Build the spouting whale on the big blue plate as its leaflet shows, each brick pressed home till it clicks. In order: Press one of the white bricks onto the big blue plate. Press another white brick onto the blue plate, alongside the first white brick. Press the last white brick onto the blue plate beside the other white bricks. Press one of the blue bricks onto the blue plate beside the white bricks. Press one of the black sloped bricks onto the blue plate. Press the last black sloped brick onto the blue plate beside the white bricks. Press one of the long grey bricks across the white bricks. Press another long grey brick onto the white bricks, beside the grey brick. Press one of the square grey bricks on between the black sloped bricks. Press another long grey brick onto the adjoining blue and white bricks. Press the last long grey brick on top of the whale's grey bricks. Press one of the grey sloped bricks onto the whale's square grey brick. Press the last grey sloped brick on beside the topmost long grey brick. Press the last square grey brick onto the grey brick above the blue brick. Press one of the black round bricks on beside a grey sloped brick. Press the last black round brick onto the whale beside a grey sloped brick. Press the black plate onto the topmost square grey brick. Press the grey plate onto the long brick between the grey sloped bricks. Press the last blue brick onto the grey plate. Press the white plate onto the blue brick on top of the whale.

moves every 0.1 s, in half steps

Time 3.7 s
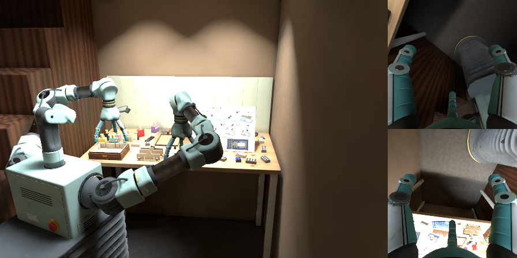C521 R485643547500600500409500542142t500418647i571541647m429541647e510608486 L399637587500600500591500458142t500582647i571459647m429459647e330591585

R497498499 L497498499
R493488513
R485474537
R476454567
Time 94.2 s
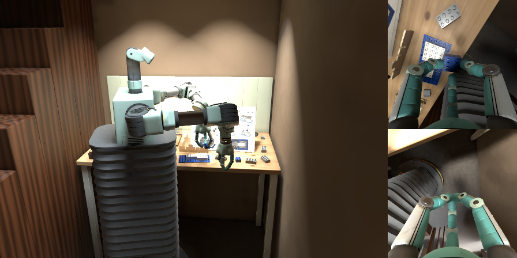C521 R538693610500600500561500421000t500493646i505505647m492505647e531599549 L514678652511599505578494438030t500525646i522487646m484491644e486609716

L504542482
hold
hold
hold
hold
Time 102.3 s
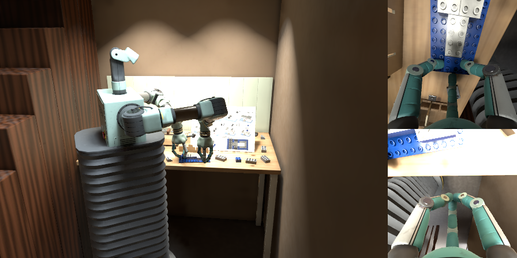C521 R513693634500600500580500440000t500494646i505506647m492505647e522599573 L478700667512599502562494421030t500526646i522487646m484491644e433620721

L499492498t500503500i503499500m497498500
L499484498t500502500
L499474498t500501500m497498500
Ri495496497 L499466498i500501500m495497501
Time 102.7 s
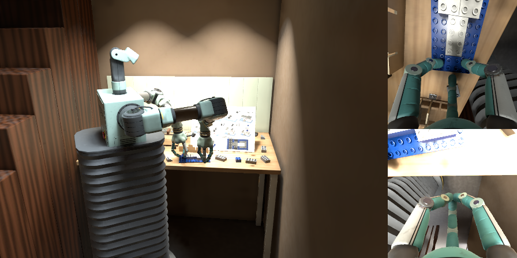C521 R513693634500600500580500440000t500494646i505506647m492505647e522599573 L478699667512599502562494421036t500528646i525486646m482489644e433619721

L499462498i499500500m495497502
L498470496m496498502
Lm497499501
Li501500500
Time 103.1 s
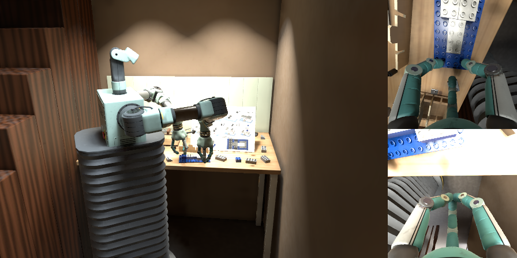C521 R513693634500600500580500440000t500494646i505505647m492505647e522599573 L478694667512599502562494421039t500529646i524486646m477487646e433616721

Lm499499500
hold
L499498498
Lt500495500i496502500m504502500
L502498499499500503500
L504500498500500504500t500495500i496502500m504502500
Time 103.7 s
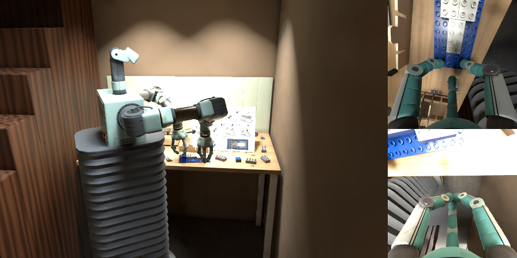C521 R513693634500600500580500440000t500494646i505505647m492505647e522599573 L478694667512599502562494421035t500525646i523487646m478487646e433616721

L505500497499500507500t500495500i496502500m504502500
L505500497499500507500t500495500i496502500m504502500
L504498500499500507500t500495500i496502500m504503500
L504498500t500495500i496502500m504503500
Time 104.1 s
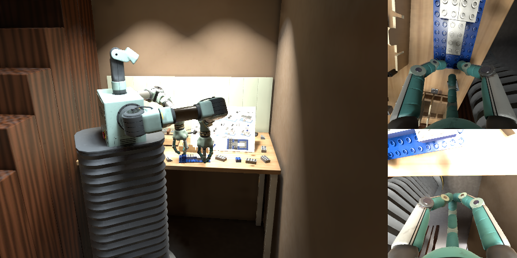C521 R513693634500600500580500440000t500494646i505505647m492505647e522599573 L479694667508600501562496422024t500519646i518489646m483490646e435616721

L504498500500500504500t500495500i496502500m504503500
L504500498498500505500t500495500i496503500m504502500
L505500497499500507500t500495500i496503500m504502500
L505500497499500507500t500495500i496503500m504502500
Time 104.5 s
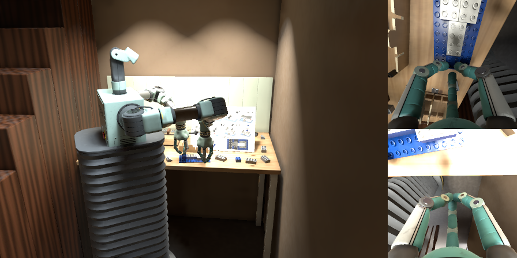C521 R513693634500600500580500440000t500494646i505505647m492505647e522599573 L480694667505600500562497422012t500512647i514492647m487493647e436616720

L506498499499500507500t500495500i495502500m504503500
L504498500t500495500i495502500m504503500
L504498500500500504500t500495500i495503500m505503500
L504502498500500504500i495503500m505502500
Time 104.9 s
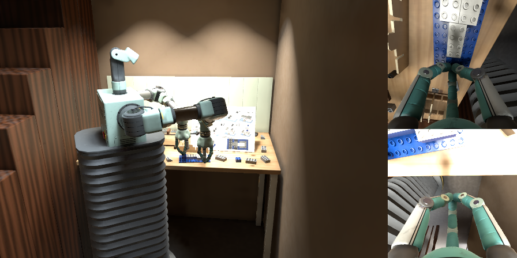C521 R513693634500600500580500440000t500494646i505505647m492505647e522599573 L481695667502600500562499422001t500507647i509495647m491495647e437616719

L501508497i495503500m505503500
L499514498t500495498i495503497m505503497
L499518498t500494497i494504496m507504496
L499522498
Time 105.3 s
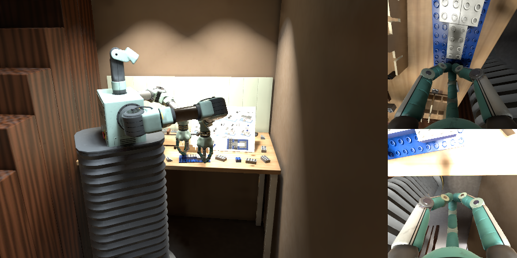C521 R513693634500600500580500440000t500494646i505505647m492505647e522599573 L481696667500600500562500422000t500506647i507496647m493496647e438616719

L496526497t500490495i488507493m512507493
L498524496t500480488i476514482m524514482
L496528497t500471479i466520468m534520468
Lt500471478i466520467m533520468
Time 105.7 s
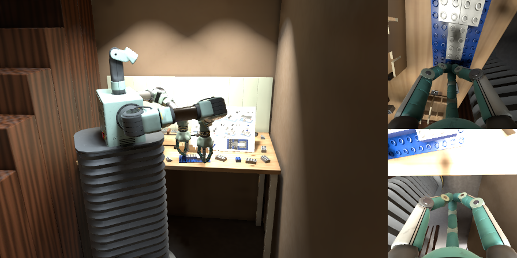C521 R512693634500600500580500440000t500494646i505505647m492505647e522599573 L481697667500600500562500422000t500505647i506496646m495496646e438617718

L500526500i466520468
L500518500
L500508500m532521470
L500492500
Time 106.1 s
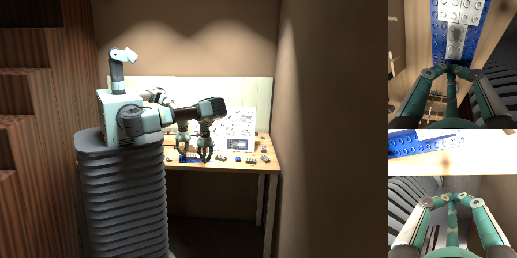C521 R512693634500600500580500440000t500494646i505505647m492505647e522599573 L481697667500600500562500422000t500504646i506496646m496496645e439617718

L500474500
L500466500m532521469
L496470497m533521468
hold
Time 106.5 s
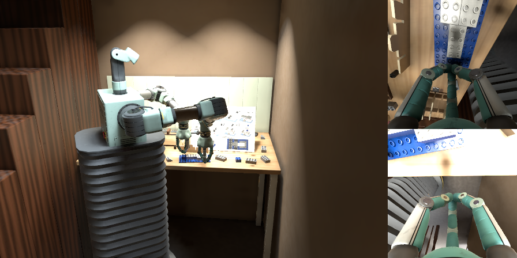C521 R513693634500600500580500440000t500494646i505505647m492505647e522599573 L482694667500600500562500422000t500504646i505496646m495496646e438615719

hold
hold
hold
Lt500477484i472517476m528517476
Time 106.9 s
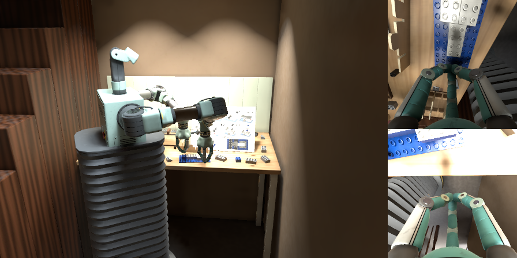C521 R513693634500600500580500440000t500494646i505505647m492505647e522599573 L481693667500600500562500422000t500504646i505496646m495496646e438615719

Lt500483489i479513484m521513484
Lt500490494i486508491m513508491 B500501497
L498496496t500496497i494503497m505503497 B501504487
Lt500498498i497501498m503501498 B503507472
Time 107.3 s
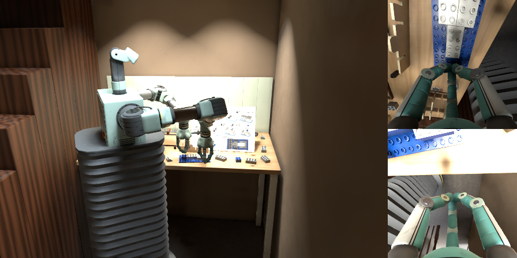C521 R513693632500600500578500438000t500494646i505505647m492505647e522599572 L483693666500600500560500420000t500506647i506496647m494495647e439615719

B505511456
B506514444
B508517434
B509519427
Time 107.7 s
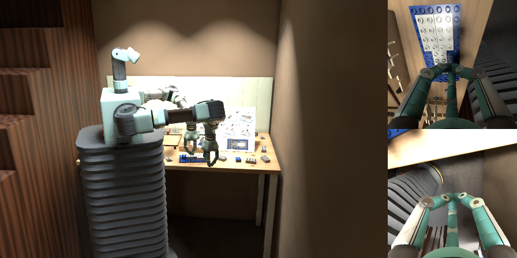C521 R519693623500600500569500428000t500494646i505505647m492505647e519599561 L494693660500600500549500413000t500507646i507495647m494495646e459615719

B509520423
Lm504502498 B509519423
B508518426
B508517432
